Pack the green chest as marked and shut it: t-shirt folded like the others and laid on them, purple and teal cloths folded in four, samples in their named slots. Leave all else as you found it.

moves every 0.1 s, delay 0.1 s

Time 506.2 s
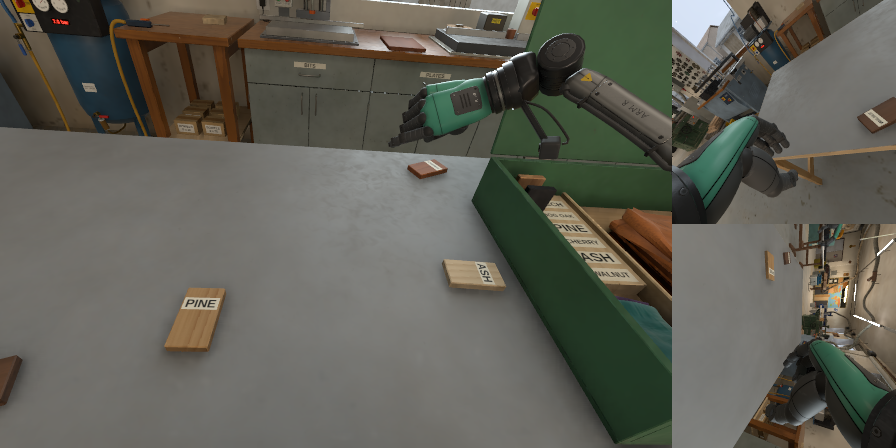C540 R541560376469570564410500456042t515507624i515586625m506544574r490541566l479539559e611544285 L365562244494599512544514411035t515478624i521428625m504429625r487428622l472426609e416515142 E481527

hold
hold
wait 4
R496501494499498500500t500495500i500506500
R492502487498496499500t500494500i500507500
R486504478497493498500
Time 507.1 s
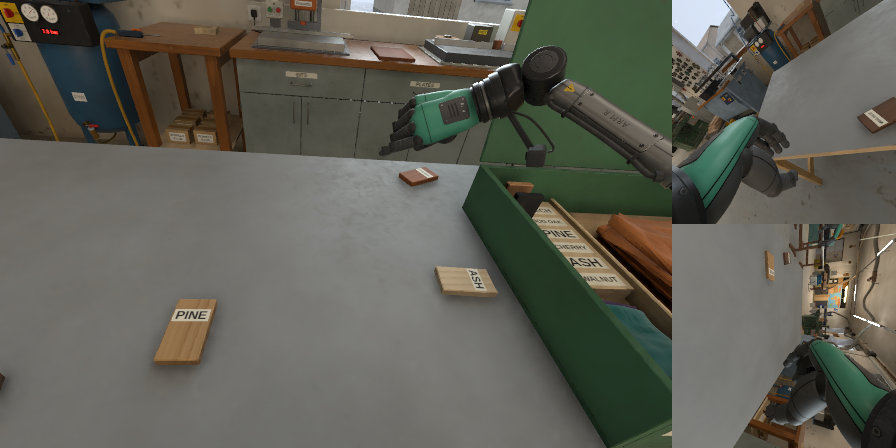C539 R538561376467570563411500454044t515506624i515587625m506544574r490541566l479539559e610544287 L365562242494599512545514412035t515478624i521428625m504429625r487428622l472426609e417515140 E480526

R483505471496490497500i500502500
R479506463495487497500
R477507457494486496500
R477507454493485495500
R478507453493484495500
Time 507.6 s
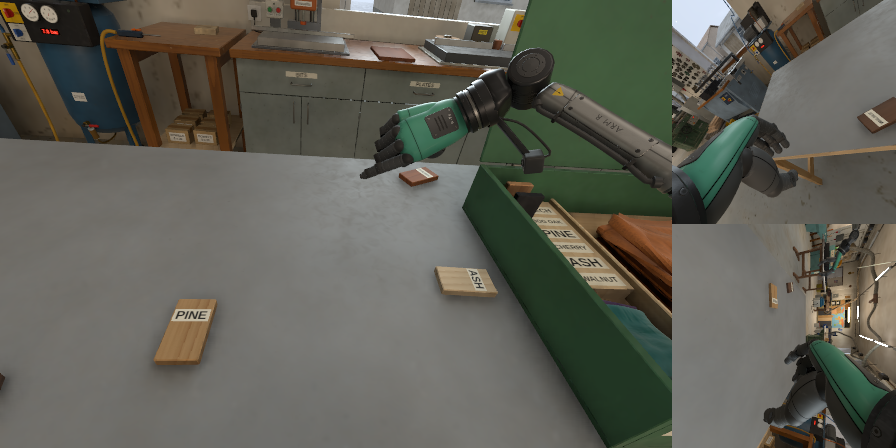C539 R528564360460576552421500439052t515501624i515593625m506544574r490541566l479539559e611545286 L365562242494599512545514412035t515478624i521428625m504429625r487428622l472426609e417515140 E480526

R480507453493483494500
R481508453494483494500
R483507454494483493500
R485507454494483493500
R488506455495483492500
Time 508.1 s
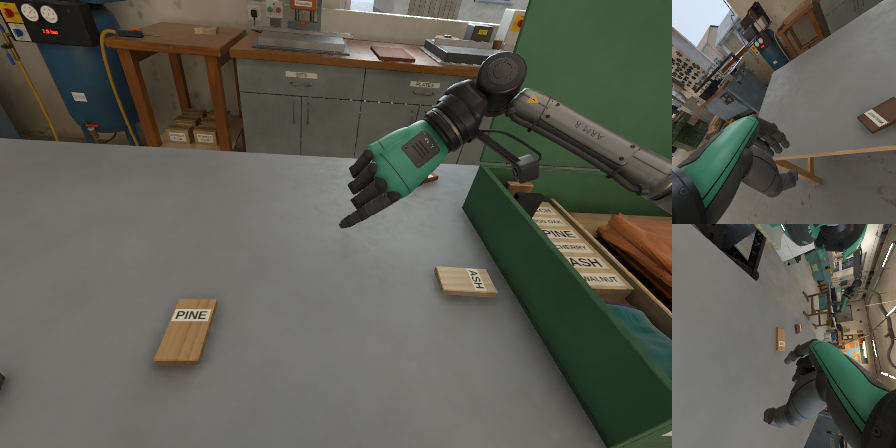C539 R518568336457585532441500419052t515501624i515593625m506544574r490541566l479539559e609545288 L365562242494599512545514412035t515478624i521428625m504429625r487428622l472426609e417515140 E480526

R489507457496483492500e492499508
R491506459496483492500
R492506461496483492500
R494505463496482492500 L500499500
R495506466497482492500
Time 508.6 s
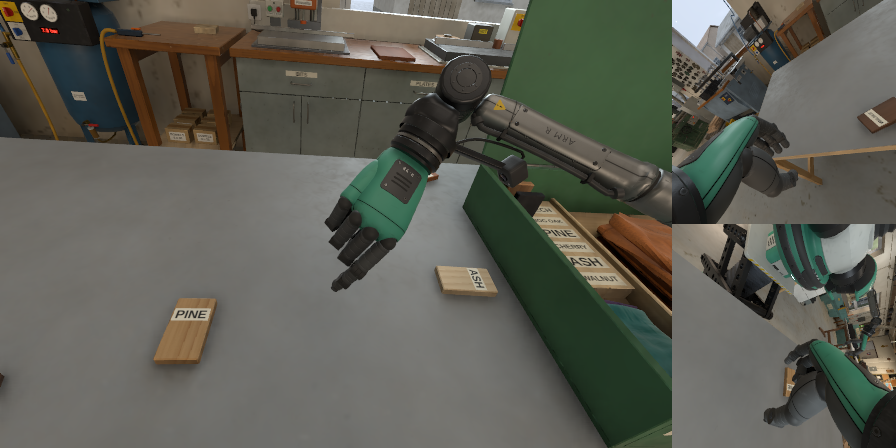C539 R513572314463592514467501406052t515501624i515593625m506544574r490541566l479539559e605545291 L365562242494599512545514412035t515478624i521428625m504429625r487428622l472426609e417515140 E480526

R496505468498483491500
R497505470498483491500
R498505472499483491500
R498505475500483491500
R498504478500483491500
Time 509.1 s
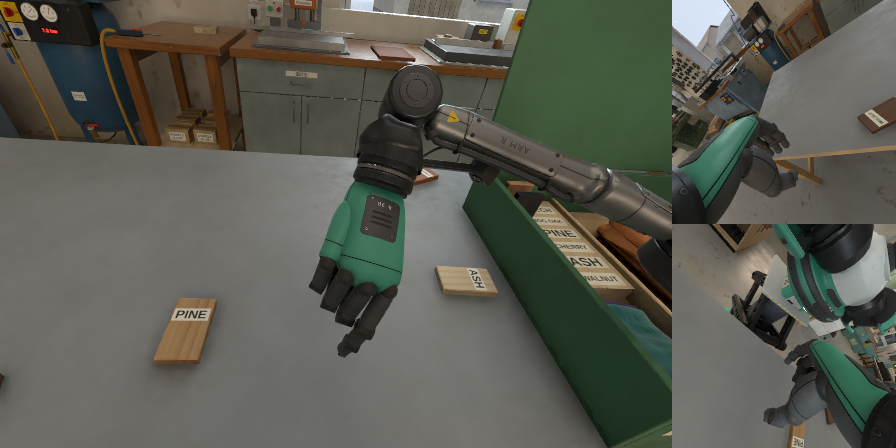C539 R512575297475597501497500400052t515501624i515593625m506544574r490541566l479539559e597547297 L365562242494599512545514412035t515478624i521428625m504429625r487428622l472426609e417515140 E480526

R498504480500483491500
R498504482501483491500
R498504485502483492500e476496511
R498504487502483492500e477491510
R497504490503483492500e475486510
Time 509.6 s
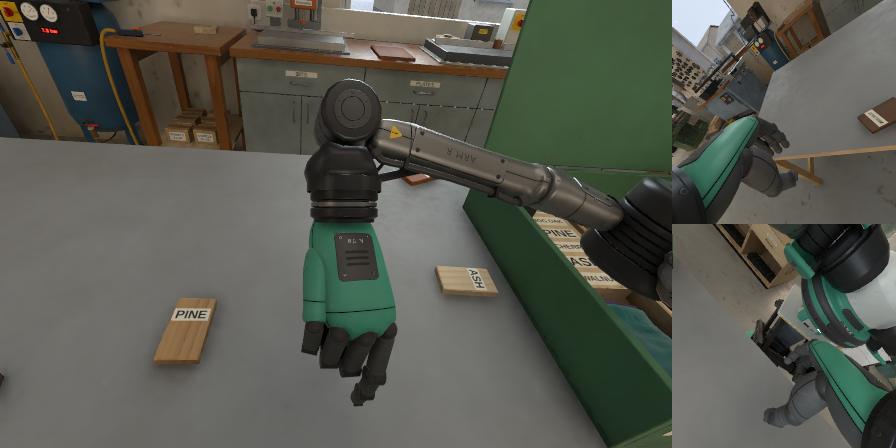C539 R511577287491600498526500403052t515501624i515593625m506544574r490541566l479539559e585547303 L365562242494599512545514412035t515478624i521428625m504429625r487428622l472426609e417515140 E480526

R495503492503483492500e473484510
R494503495504483492500e472482509
R493503497504483492500e471481507
R492503498505483492500e471480506
R490502500505484493500e469480504
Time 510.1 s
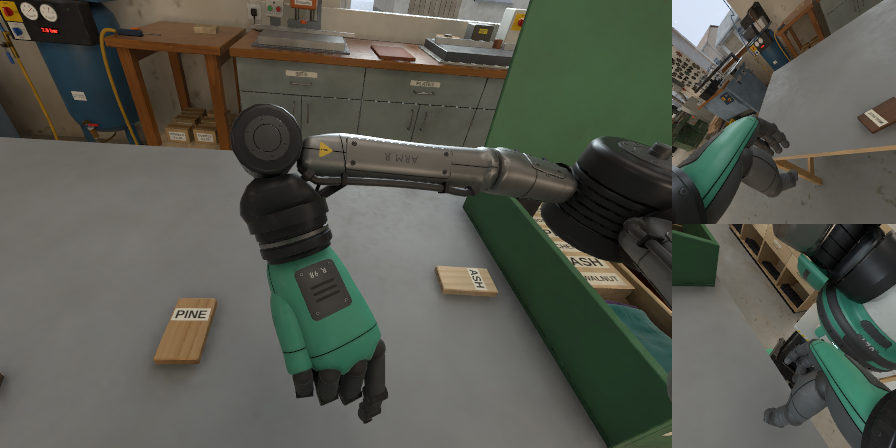C539 R510579284505600503553500415052t515501624i515593625m506544574r490541566l479539559e572539308 L365562242494599512545514412035t515478624i521428625m504429625r487428622l472426609e417515140 E480526

R488502502506484493500e468479502
R486501504506483494500e466477499
R484502505506483494500e465476497
R482502506507483495500e465477495
R479502507507483495500e462477492
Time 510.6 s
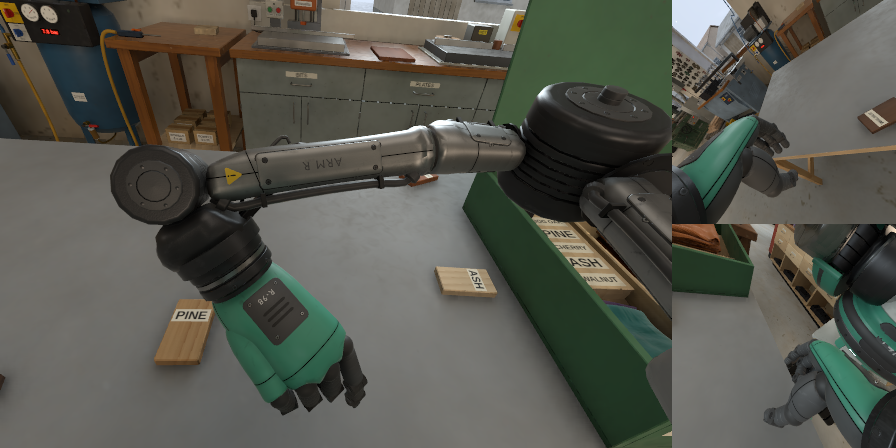C539 R503581286514598516575500434052t515501624i515593625m506544574r490541566l479539559e555528309 L365562242494599512545514412035t515478624i521428625m504429625r487428622l472426609e417515140 E480526

R477501508508483496500e462477489
R475501509508483496500e462477486
R472500509508483497500e462475482
R470500509508483497500e462477479
R467500510509483497500e464489482
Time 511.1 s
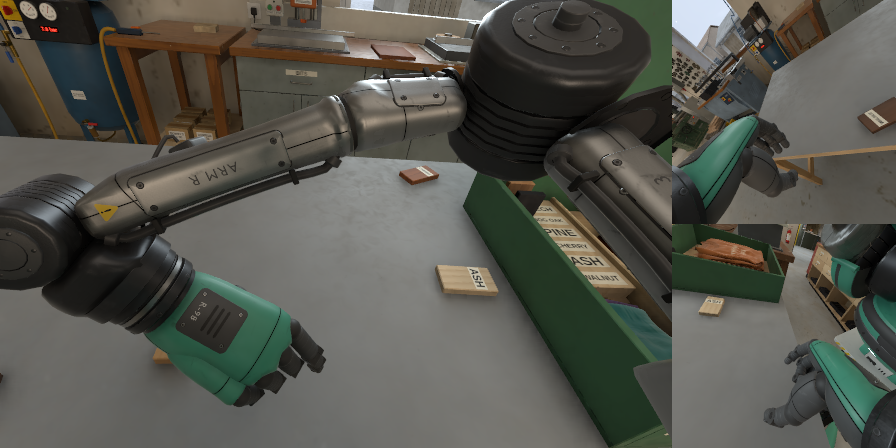C539 R492581290515593532591500459052t515501624i515593625m506544574r490541566l479539559e536516302 L365562241494599512545514412035t515478624i521428625m504429625r487428622l472426609e418515140 E480526

R465501510509483498500e466503486
R462500509509483499500e468504485
R460501508509483499500e468503482
R457502508509482499500
R458508506508483500500
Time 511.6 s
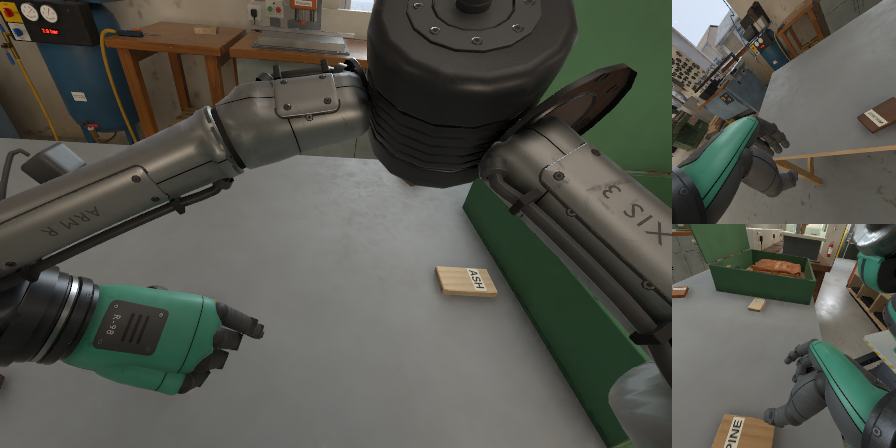C539 R473581295506587549599500487052t515501624i515593625m506544574r490541566l479539559e519515293 L365562242494599512545514412035t515478624i521428625m504429625r487428622l472426609e417515140 E480526

R468517504506487501500e478520490
R481526502504493501500e486528498
R493528501502497501500e493527503
R498522500e498518503
R500512499e500512503
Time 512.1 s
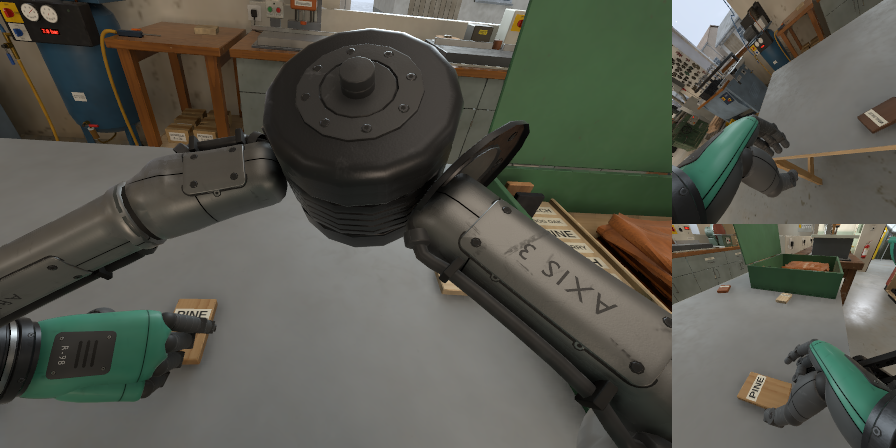C539 R459590298497582557600500505052t515501624i515592625m506544574r490541566l479539559e508524289 L365562242494599512545514412035t515478624i521428625m504429625r487428622l472426609e417515140 E480526

Re500504501
hold
hold
hold
R500501500
R501503499
